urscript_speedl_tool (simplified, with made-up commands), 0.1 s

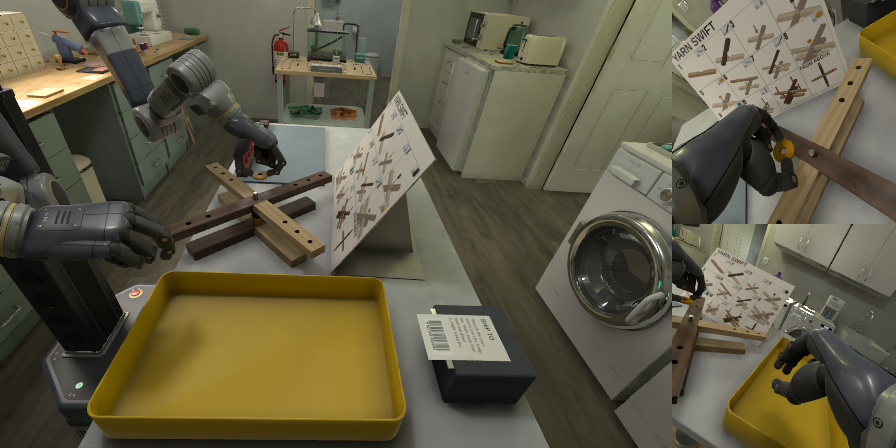R -237 323 356, 38 86 35, 88 -45 15, 12, tips 15 33 124, 24 60 126, 6 60 125, -10 40 66, -21 39 60. L -144 357 657, 2 99 -10, -99 1 -14, 16, tips 16 -24 106, 17 -67 108, 6 -45 64, -10 -42 57, -22 -42 52. Base. Camera 1276, 4 58 81, 100 -6 0

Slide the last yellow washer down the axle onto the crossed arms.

right: speedl(in_tool([0.000, 0.000, 0.000, 0.00, 0.00, 0.00]), a=5)
right: rq_move(222)
right: set_thumb([0.000, 0.000, 0.000])
right: set_index([0.000, 0.000, 0.000])
right: set_middle([0.000, 0.000, 0.000])
right: set_ring([0.000, 0.000, 0.000])
right: set_little([0.000, 0.000, 0.000])
left: speedl(in_tool([0.063, 0.027, 0.062, -0.02, 0.07, 0.03]), a=5)
left: rq_move(253)
left: set_thumb([0.000, 0.000, 0.000])
left: set_index([0.000, 0.000, 0.000])
left: set_middle([0.000, 0.000, 0.000])
left: set_ring([0.000, 0.000, 0.000])
left: set_little([0.000, 0.000, 0.000])
set_base([0.000, 0.000, 0.00])
